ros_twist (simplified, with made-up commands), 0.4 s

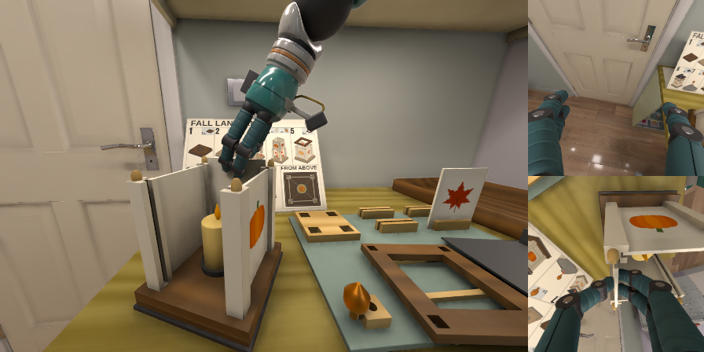R 478 44 162, 8 48 -87, -96 26 5, 0, tips 0 -9 145, 12 7 146, -12 6 146. L 318 472 316, 75 15 -64, 21 -98 1, 126, tips 0 75 145, 12 -74 147, -12 -74 147. Base. Head 0 14. Camera 201 0 215, 97 0 -24, 0 -100 0

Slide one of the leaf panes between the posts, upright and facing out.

right_twist: {linear: {x: 0.001, y: 0.000, z: -0.027}, angular: {x: 0.00, y: 0.00, z: 0.00}}
right_gripper: {position: 0.001}
right_thumb: {thumb_x: 0.000, thumb_y: -0.002, thumb_z: 0.003}
right_index: {index_x: 0.000, index_y: 0.000, index_z: 0.000}
right_middle: {middle_x: 0.000, middle_y: -0.004, middle_z: -0.004}
left_twist: {linear: {x: 0.000, y: 0.000, z: 0.000}, angular: {x: 0.00, y: 0.00, z: 0.00}}
left_gripper: {position: 0.126}
left_thumb: {thumb_x: 0.000, thumb_y: 0.000, thumb_z: 0.000}
left_index: {index_x: 0.000, index_y: 0.000, index_z: 0.000}
left_middle: {middle_x: 0.000, middle_y: 0.000, middle_z: 0.000}
cmd_vel: {linear: {x: 0.000, y: 0.000}, angular: {z: 0.000}}
head: {pan: 0.00, tilt: 0.00}
